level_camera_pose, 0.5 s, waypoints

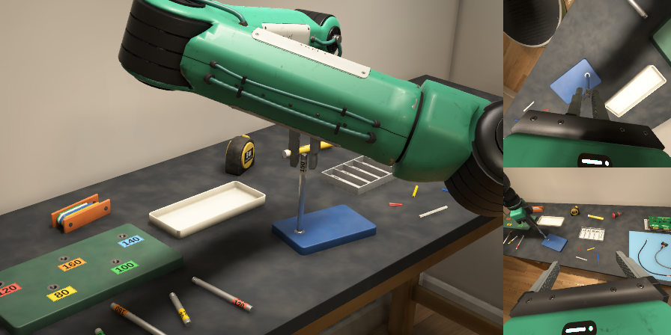R 507 375 1347, -67 65 36, 46 -2 89, 110. L 102 548 1249, 1 100 -1, -96 1 27, 19. Camera 698, 1 41 91, 100 -3 0
R627594587433565536546498589110 L526637562501600499404501527019

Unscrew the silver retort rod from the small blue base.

L526637562500600500407500464000
